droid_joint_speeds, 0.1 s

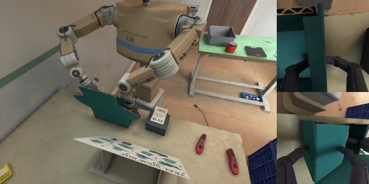R joints 79 29 -102 85 -48 14 45, 397 -104 94, -8 52 -85, -16 83 53, 81, tips 0 -49 146, 0 49 147. L joints 83 -1 -124 75 -56 3 88, 364 98 15, -4 0 -100, -16 99 0, 4, tips 0 10 130, 0 -11 129. Torso joints 572. Base. Camera 745 413 735, -59 -40 -70, -53 85 -3

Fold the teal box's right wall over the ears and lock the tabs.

[-0.14, -0.15, -0.08, -0.13, 0.09, -0.16, -0.12, 0.36, 0.000, 0.000, 0.000, 0.000, 0.000, 0.000, 0.00, 0.00, 0.00, 0.00, 0.00, 0.00, 0.00, 1.00, 0.000, 0.000, 0.000, 0.000, 0.000, 0.000, 0.000, 0.000, 0.000, 0.00]
